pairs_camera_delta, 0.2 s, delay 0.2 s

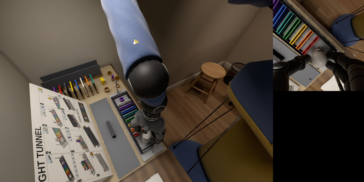R 45 190 566, -1 63 78, 93 30 -22, 39, tips 0 -32 176, 15 30 178, -15 30 178. Base. Camera 663, 1 -62 -78

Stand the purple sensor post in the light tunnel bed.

position x=+0 y=+0 z=+1 rotation rx=+0.0 ry=+0.0 rz=-0.1 grip=+8 thumb thumb_x=+0 thumb_y=-4 thumb_z=+0 index index_x=+0 index_y=+5 index_z=+0 middle middle_x=+0 middle_y=+5 middle_z=+0 | base forward=+0 left=+0 turn_left=+0.0
